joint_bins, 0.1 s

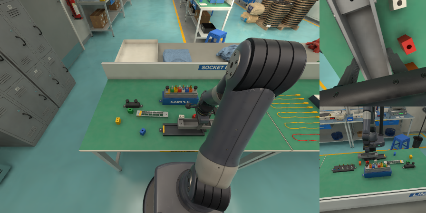R joints 13 31 111 0 38 -103, 397 -78 69, 0 0 -100, 100 -1 0, 56. Torso joints 494. Base. Head 0 52. Camera 17 153 713, 62 0 -78, 0 -100 0

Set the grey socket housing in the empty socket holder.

119 126 133 127 122 137 106 128 128 128 128 128 128
